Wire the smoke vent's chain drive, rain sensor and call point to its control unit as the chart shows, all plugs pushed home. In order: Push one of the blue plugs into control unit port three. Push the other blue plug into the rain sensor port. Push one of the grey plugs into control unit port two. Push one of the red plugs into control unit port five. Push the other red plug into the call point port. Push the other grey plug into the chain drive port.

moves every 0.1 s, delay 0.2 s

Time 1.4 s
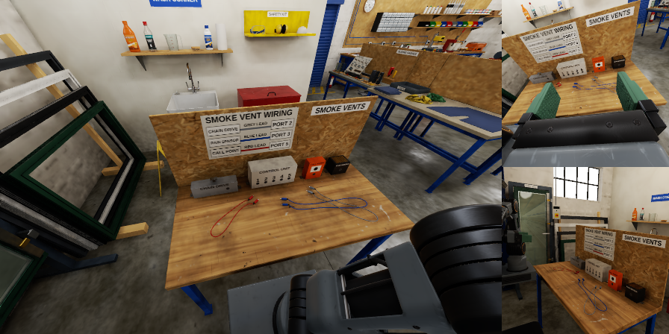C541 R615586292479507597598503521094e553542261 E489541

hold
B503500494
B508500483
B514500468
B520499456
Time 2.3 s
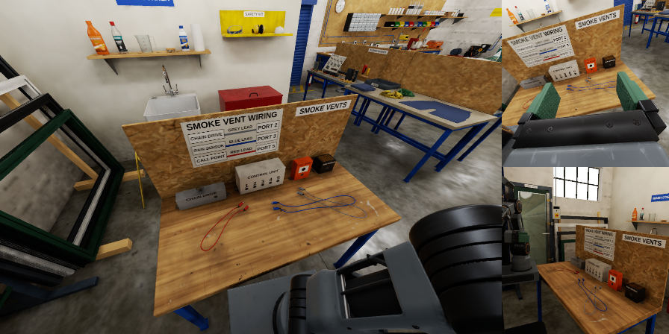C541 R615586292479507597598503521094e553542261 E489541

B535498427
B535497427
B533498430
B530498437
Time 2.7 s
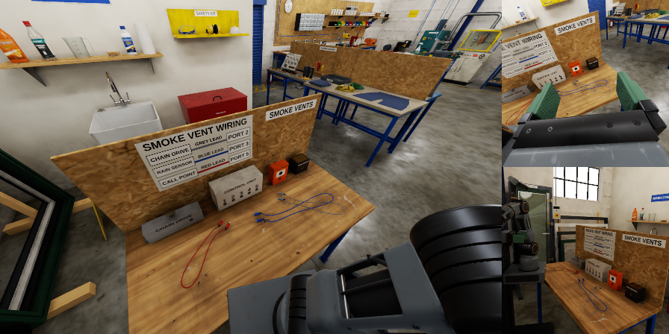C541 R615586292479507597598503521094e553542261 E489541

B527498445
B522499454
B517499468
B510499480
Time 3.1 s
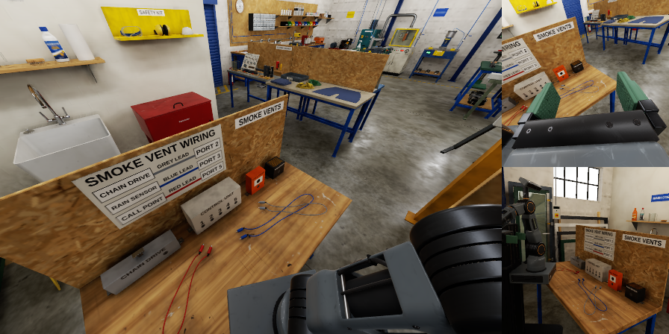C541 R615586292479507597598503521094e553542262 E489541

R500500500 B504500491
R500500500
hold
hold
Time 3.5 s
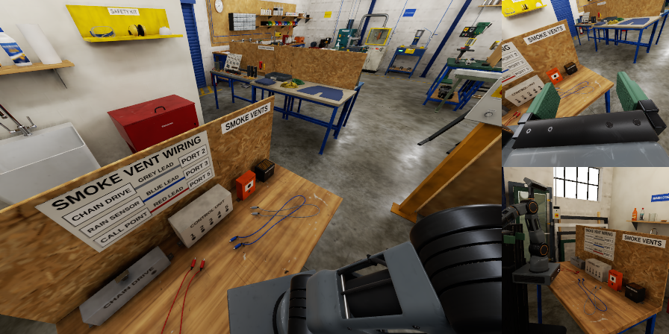C541 R615586292479507597598503521094e553542261 E489541

E508506
E529523
E553542
E566552
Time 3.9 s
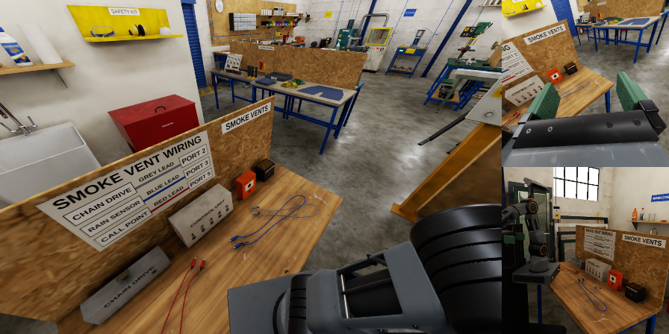C541 R616586292479507598598503520094e553542261 E489541

E556544
hold
hold
hold
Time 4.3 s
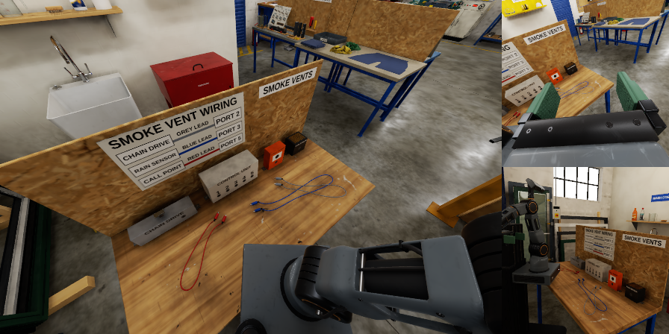C552 R627582265503507600600503497094e559538249 E503552

hold
hold
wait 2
R493503506501499502460
R486506513502498504460
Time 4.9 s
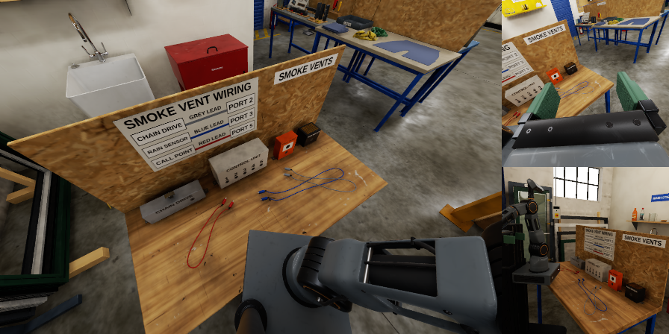C554 R629581259508507599600503492094e560537247 E506554

R479510524502496505460
R476515533502493506500
R476520542501489507460
R478523549499485506460
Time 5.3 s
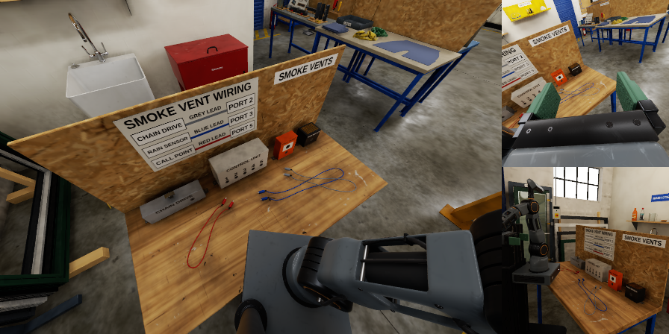C554 R625583263506505600600507494093e557536249 E506554

R480525552498482504460
R482525552497481502468
R483525550495480500500
R482525550495480499500
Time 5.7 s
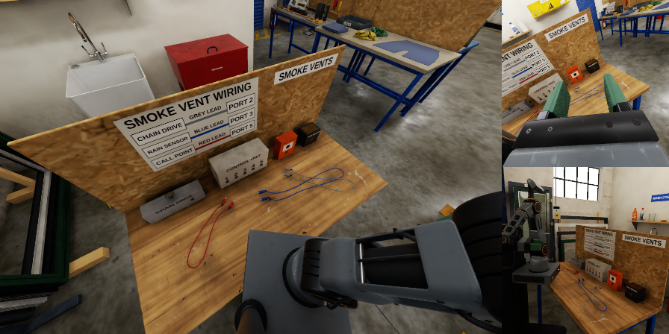C554 R613594285483505598597517516053e559536253 E506554

R480525549495480498500
R478525548495480496500
R476525547496479494500
R474525546496480493500
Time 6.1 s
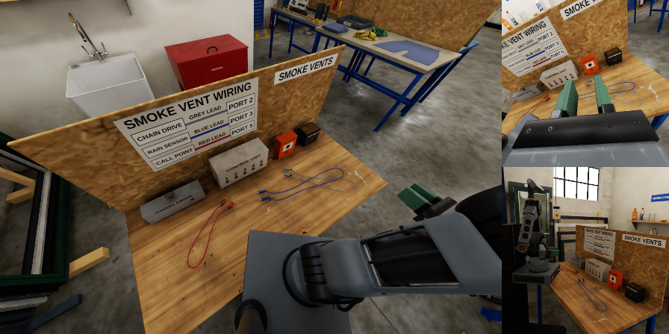C554 R606603305458511590590518540030e567539259 E506554

R471525544497480493500
R468525541498480492500
R465526539498481491500
R462526536499481491500
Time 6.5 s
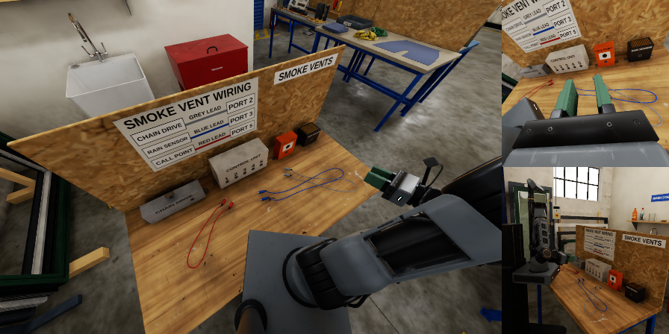C554 R593616328431522569572514568030e574542270 E506554

R459526533499481491500
R457526530500481491500
R454526525501481491500
R452527521501481491500
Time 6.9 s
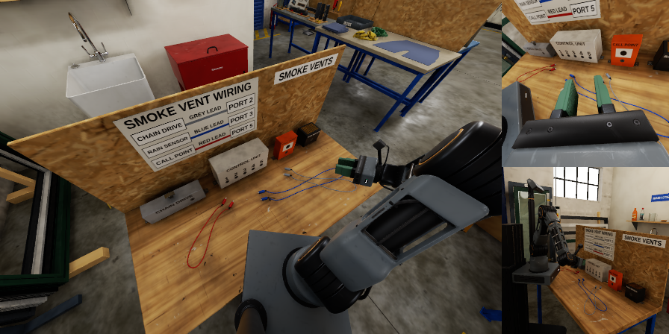C554 R576627343417533546551507586030e575546284 E506554

R450527516501481492500
R449528512502481492500
R449528506502481492500
R448529501502481492500
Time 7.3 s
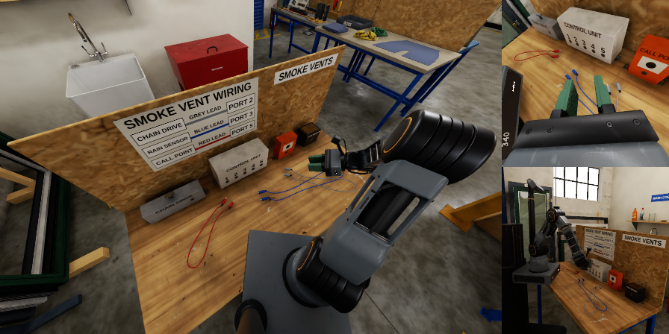C554 R557637352413543524527502596030e569551297 E506554

R449531495502480493500
R451531491501481494500
R457530488501483494500
R465527487501486495500
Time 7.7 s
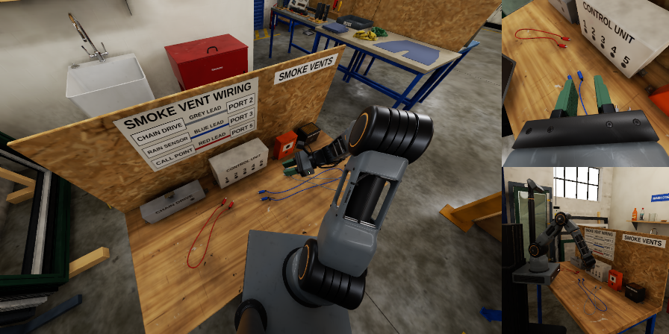C554 R532652353416553496494498600030e559556308 E506554

R476524489499490497500
R486520492498494498500
R494512496499497499500
R498504499
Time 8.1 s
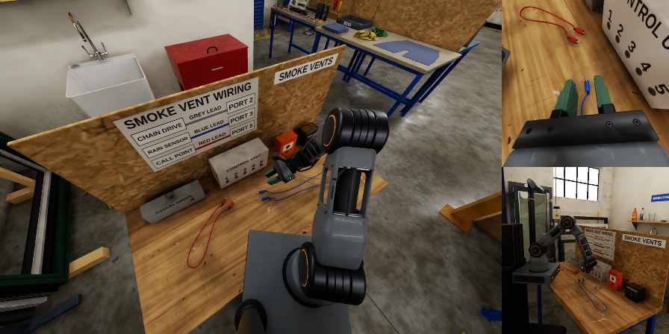C554 R516664347422559478472499596030e550561315 E506554

hold
R500500500
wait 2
R498508499500500500492
R496517498
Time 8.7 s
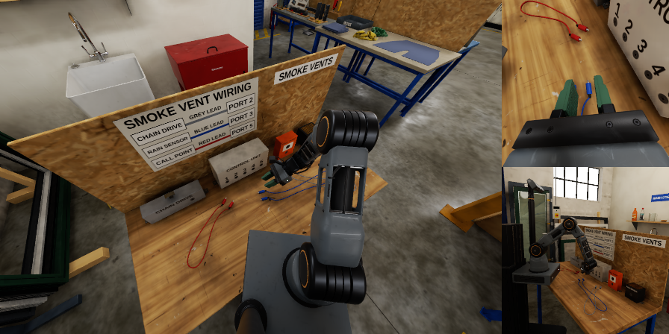C554 R514667346423560476470500595030e549563317 E506554

R495523498
R495525498
R496526498
R498525499
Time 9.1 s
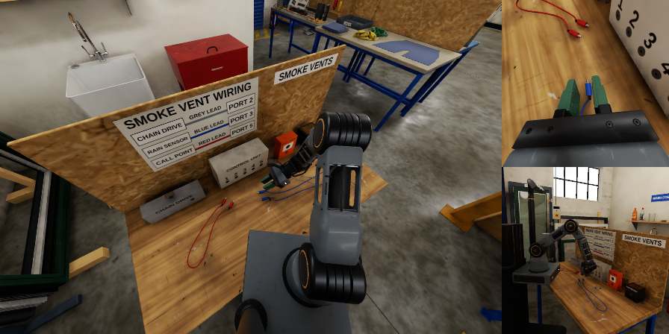C554 R513672346423560476470500595024e548567320 E506554

R499519500
R500511500
R500505500
hold
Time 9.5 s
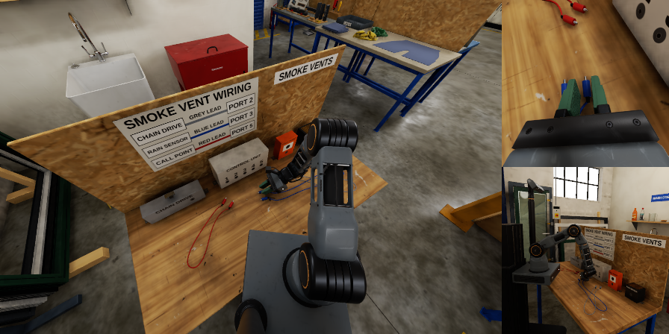C554 R512684345423560476470500595022e548575325 E506554

hold
R500501501500500500478
hold
hold
hold
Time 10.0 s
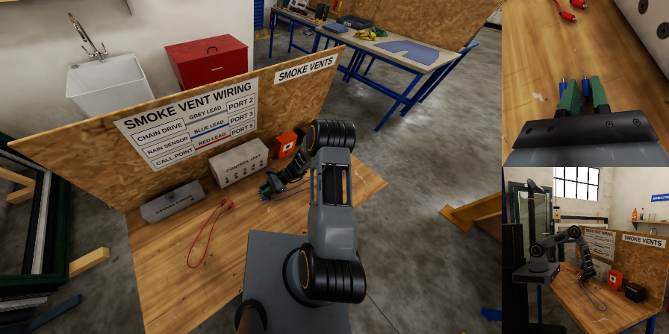C554 R512686345423559476470500595022e548576326 E506554

hold
hold
hold
hold
R500493500501500500500
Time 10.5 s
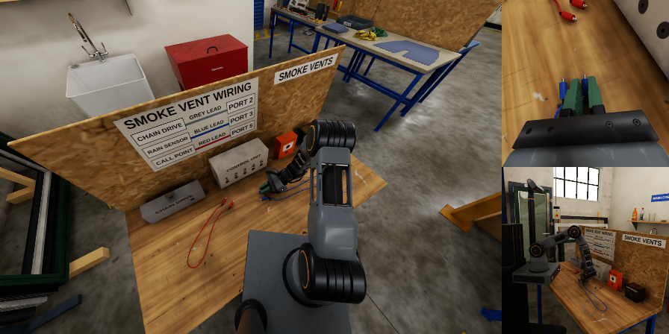C554 R512686345423559475470500595012e548577326 E506554

R499485500502502501500
R497480501501509502500
R495480503499516503500
R494484504496521504500
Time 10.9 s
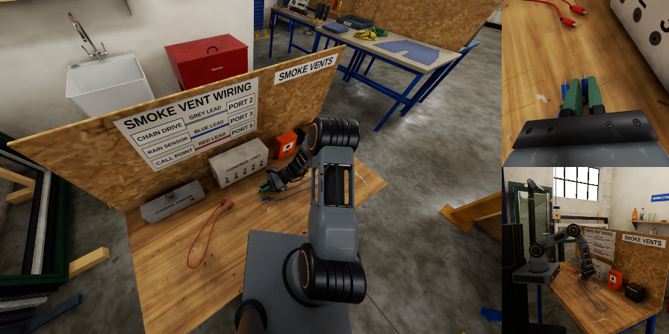C554 R511681345422559479473498596012e548574325 E506554

R493488505494524505500
R493492506494526505500
R492494506494526504500
R492496506494526503500
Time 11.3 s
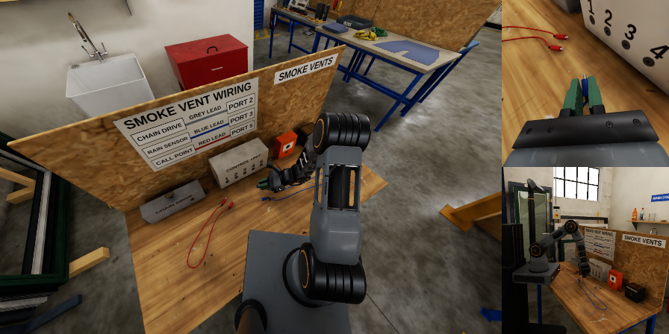C554 R509675347416555499501503600012e549567320 E506554

R492498506493526502500
R492499507493525501500
R491500508494525501500
R490502508495524500500
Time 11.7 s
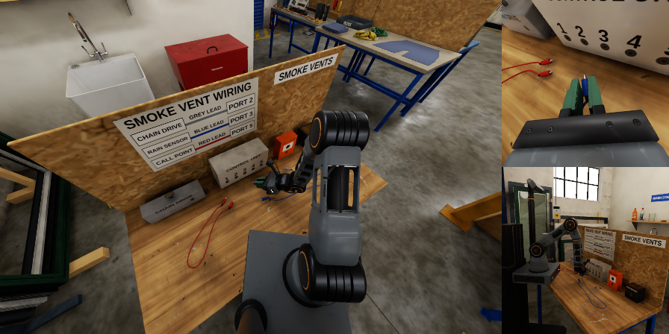C554 R505673350421553530544515589012e545564318 E506554

R490504509496523499500
R490505510496522499500
R491505511497519499500
R491506511499513499500
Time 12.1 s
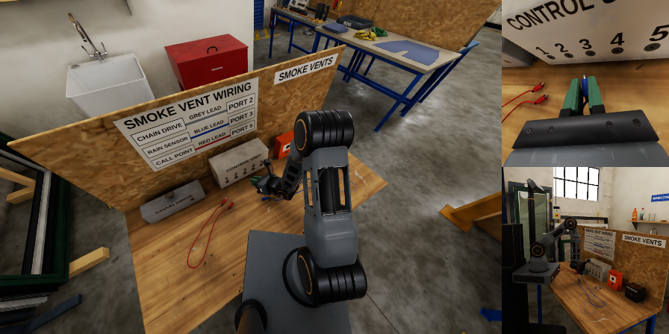C554 R501675353436556552572521566012e536562316 E506554

R491506511500508499500
R494503508500505500500
R498501503
hold
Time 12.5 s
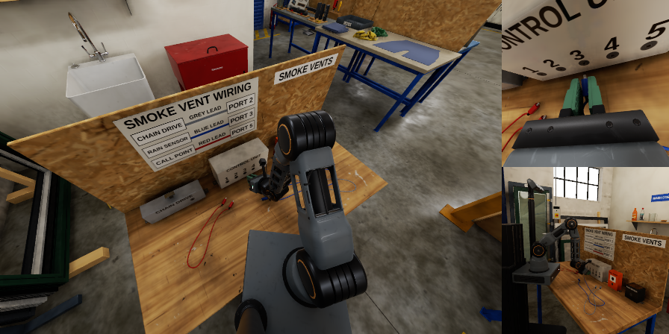C554 R497677358447558562583521552012e527564316 E506554

hold
hold
R498499504
R497499507
R496500508500500499500
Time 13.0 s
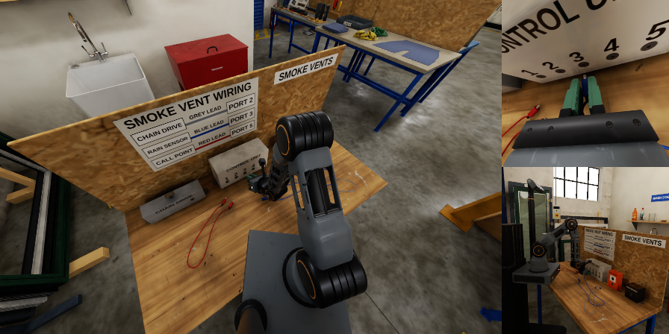C554 R497677358447558562583521551012e526564316 E506554

R496500508
R496500507
R496500506
R496500506
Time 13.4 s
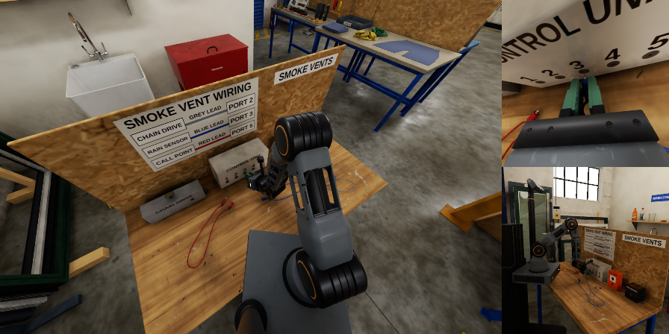C554 R495677362448558562583520551012e526564316 E506554

R496499508
R495499510
R494500511
R494500510
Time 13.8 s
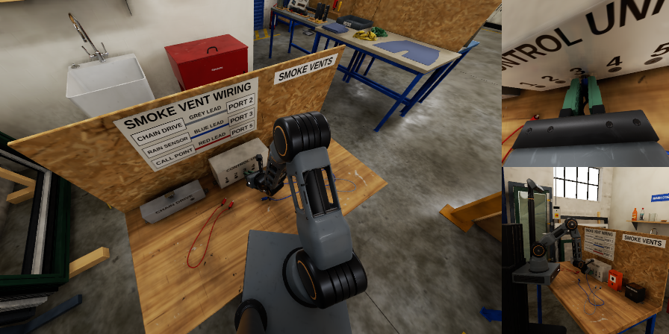C554 R493677364448559562583520551012e525565316 E506554

hold
R499499504
R501499500
hold
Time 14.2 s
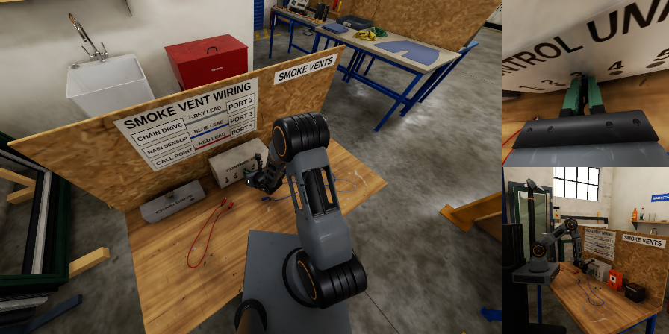C554 R492678365448560561584521551012e524565316 E506554

hold
R501499500501500501518
hold
R501499500500500500500
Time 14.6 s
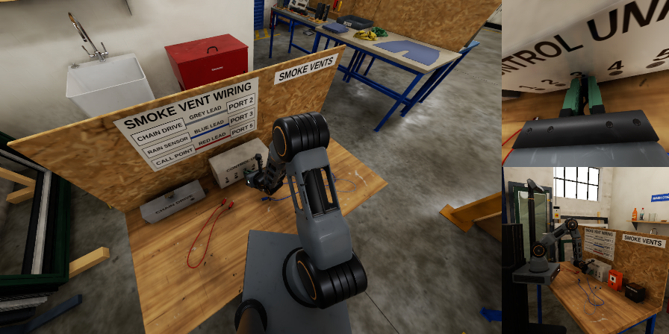C554 R493677365448559562583520551012e525565316 E506554

hold
hold
hold
hold
